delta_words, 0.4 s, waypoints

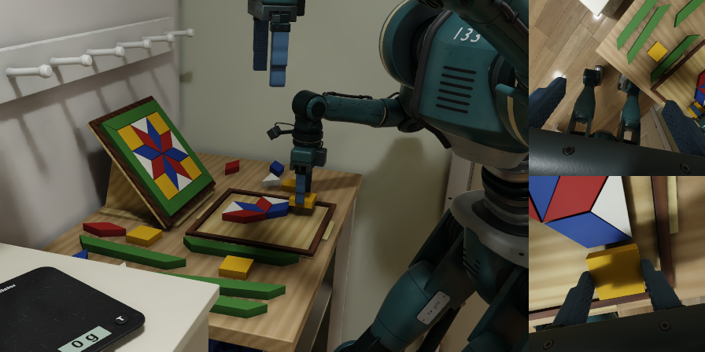R 111 512 1281, -1 100 0, 28 0 96, 53. L 12 153 859, 0 100 0, -20 0 98, 110. Base. Camera 567, 1 35 94, 100 -4 0

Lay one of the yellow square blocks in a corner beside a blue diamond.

R left 1 down 1 near 1 tipaway 0 close 4 L right 0 B500500500
